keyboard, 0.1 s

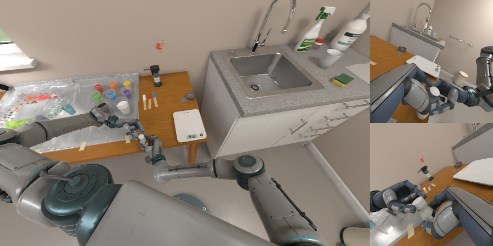R -216 644 321, -86 30 41, 43 0 90, 29, tips 16 23 122, 24 66 123, 9 68 123, -8 29 64, -17 31 56. L -221 597 327, 60 49 -64, -73 -1 -69, 6, tips 15 -27 122, 16 -64 122, 7 -32 75, -8 -29 69, -16 -30 59. Camera 1455, 0 83 56, 100 0 0

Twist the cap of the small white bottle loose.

R> r1 z5 thumb 0 -2 0 index 0 2 0 middle 0 2 0 little 0 0 1 L> x6 middle 0 0 -1 ring 0 0 -1 little -1 -1 -1
